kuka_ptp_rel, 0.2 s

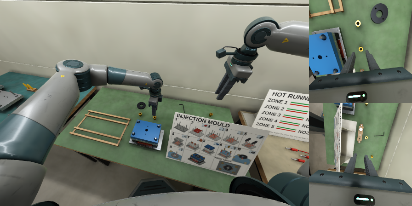R joints 121 66 -108 123 -74 93 -16, 472 -364 1197, 0 0 -100, 94 -33 0, 30. L joints 90 7 -108 88 -89 73 -28, 580 -56 961, -1 1 -100, 94 -33 -2, 41. Torso joints 822. Base. Camera 135 -11 1546, 67 -6 -74, -10 -100 0

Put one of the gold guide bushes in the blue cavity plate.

R: PTP_REL {A1 -0.01, A2 0.04, A3 -0.01, A4 -0.01, A5 -0.02, A6 0.00, A7 -0.05}
L: PTP_REL {A1 -1.80, A2 -0.47, A3 -0.87, A4 -1.29, A5 -1.41, A6 -1.12, A7 -0.26}
